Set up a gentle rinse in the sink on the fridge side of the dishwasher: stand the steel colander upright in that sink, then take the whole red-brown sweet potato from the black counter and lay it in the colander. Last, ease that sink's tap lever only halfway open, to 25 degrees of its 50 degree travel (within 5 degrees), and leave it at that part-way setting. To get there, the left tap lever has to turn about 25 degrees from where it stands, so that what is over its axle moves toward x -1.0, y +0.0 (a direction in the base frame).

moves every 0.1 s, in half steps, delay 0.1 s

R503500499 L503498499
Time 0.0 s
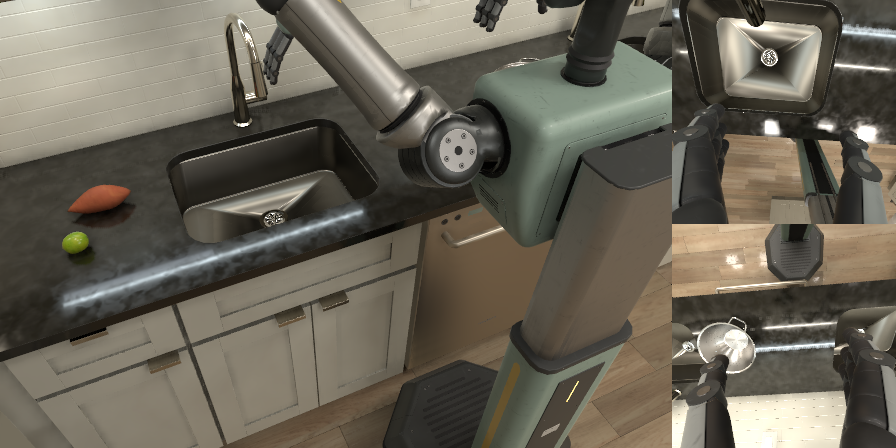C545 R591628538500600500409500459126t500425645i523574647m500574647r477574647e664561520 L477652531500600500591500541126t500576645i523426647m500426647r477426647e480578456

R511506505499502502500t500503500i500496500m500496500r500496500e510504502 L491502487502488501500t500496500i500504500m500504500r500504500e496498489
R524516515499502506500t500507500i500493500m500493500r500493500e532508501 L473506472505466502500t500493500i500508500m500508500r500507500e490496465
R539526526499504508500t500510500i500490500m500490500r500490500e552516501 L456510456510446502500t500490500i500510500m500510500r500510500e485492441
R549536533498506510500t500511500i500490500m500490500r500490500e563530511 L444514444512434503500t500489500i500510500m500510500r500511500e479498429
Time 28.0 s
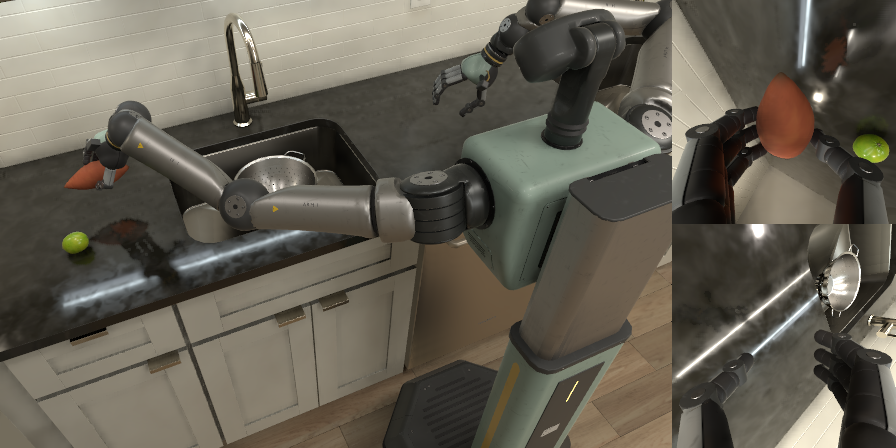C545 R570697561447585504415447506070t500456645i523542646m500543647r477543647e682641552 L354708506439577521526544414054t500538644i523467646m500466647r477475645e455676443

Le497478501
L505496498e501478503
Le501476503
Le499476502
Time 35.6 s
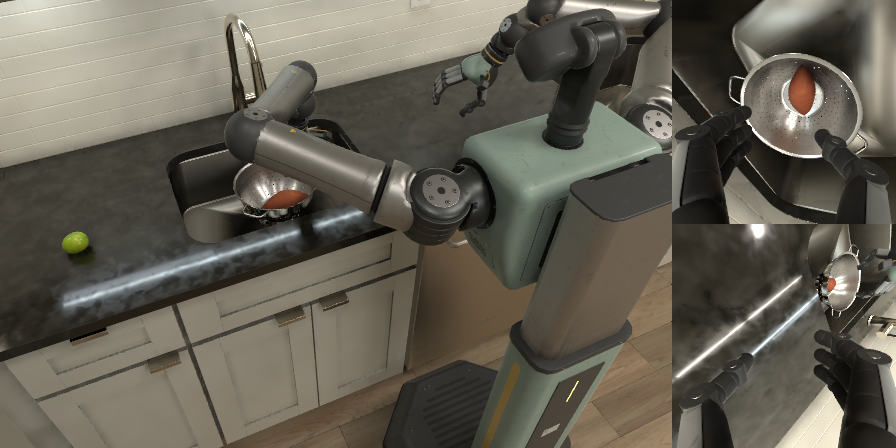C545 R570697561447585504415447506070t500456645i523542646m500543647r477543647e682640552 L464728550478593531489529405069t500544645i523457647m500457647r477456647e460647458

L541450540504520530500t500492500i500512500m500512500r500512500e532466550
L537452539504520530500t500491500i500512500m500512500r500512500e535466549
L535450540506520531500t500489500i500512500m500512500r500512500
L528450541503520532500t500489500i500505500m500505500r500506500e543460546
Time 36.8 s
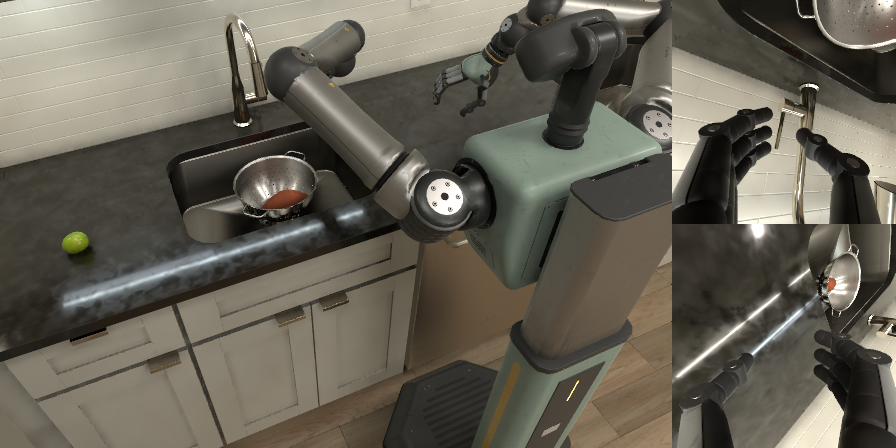C545 R570697561447585504415447506070t500456645i523542646m500543647r477543647e682640552 L463693583443559557434508425028t500523644i523478646m500478646r477478646e477628476

L454456539504514521500
L470474522502508514500
L487486509
L497494501502502501500
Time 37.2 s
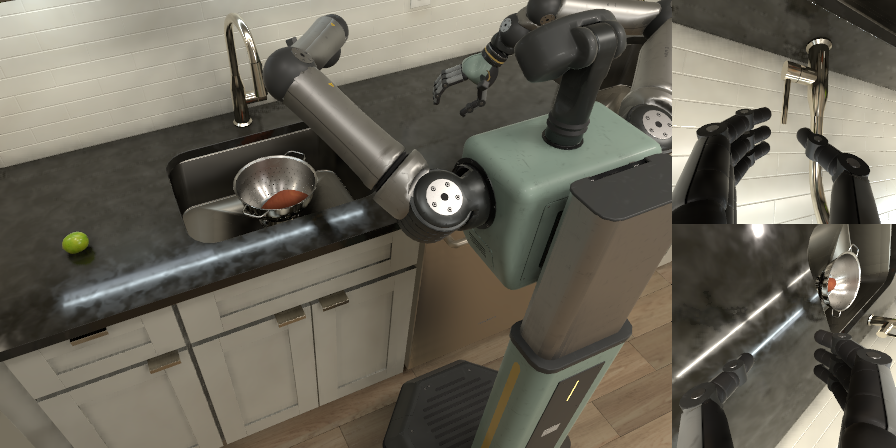C545 R570697561447585504415447506070t500456645i523542646m500543647r477543647e682640552 L454685591440550563427500431029t500524645i523477646m500477646r477477646e477627476

hold
hold
hold
hold
L487510514t500499500
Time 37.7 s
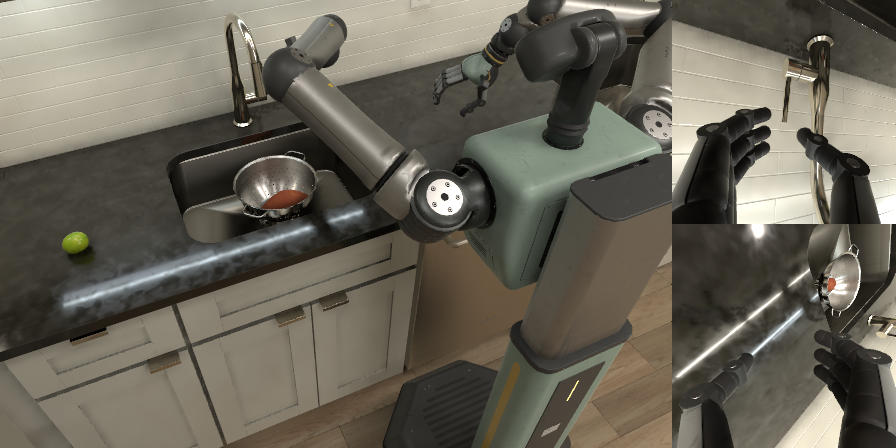C545 R570697561447585504415447506070t500456645i523542646m500543647r477543647e682640552 L454684591441550564427500432029t500524645i523477646m500477646r477477646e477628475

L473522530t500496499i500501500m500502500r500502500
L470528537t500499500m500501500r500501500
L471526535t500497500
L474522528t500491497i500505499m500505499r500505499
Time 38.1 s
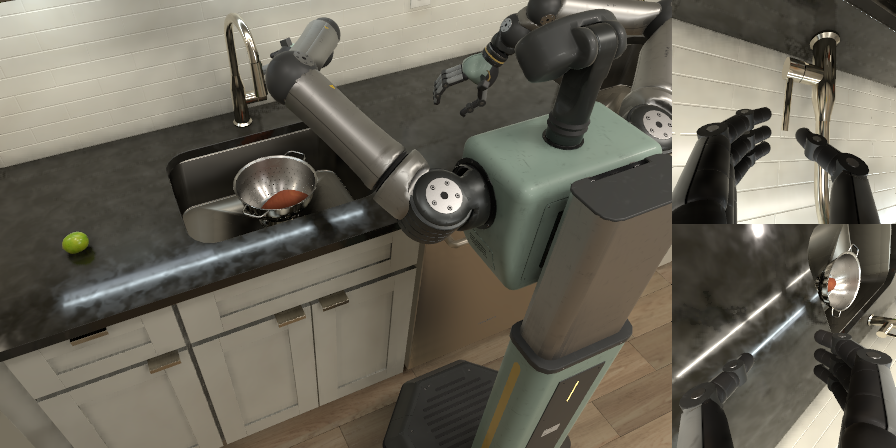C545 R570697561447585504415447506070t500456645i523542646m500543647r477543647e682640552 L449689597441550563427500432027t500522644i523477646m500478646r477478646e478632480

L477518522t500499500i500502500m500502500r500502500
L480514520t500496499i500502500m500502500r500503500
L485512515t500504502i500500501r500500501
L492506507
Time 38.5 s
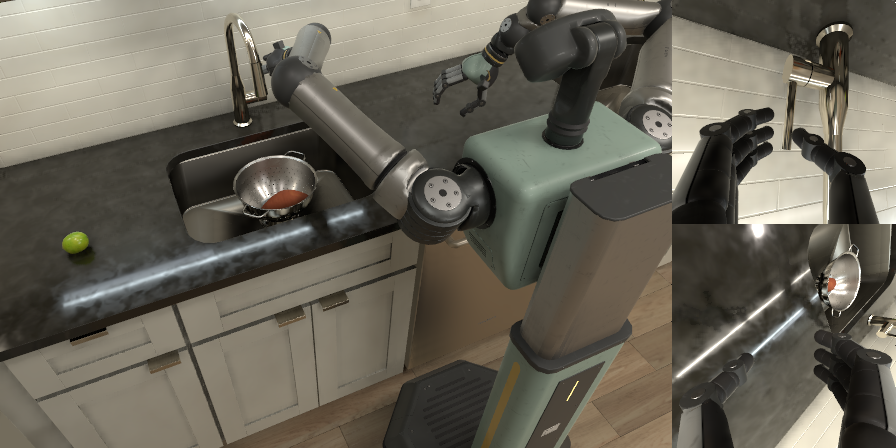C545 R570697561447585504415447506070t500456645i523542646m500543647r477543647e682640552 L443694604441550563427500432021t500519644i523480646m500480646r477480646e480637485

Lt500504501
Lt500502501
Lt500501500
hold
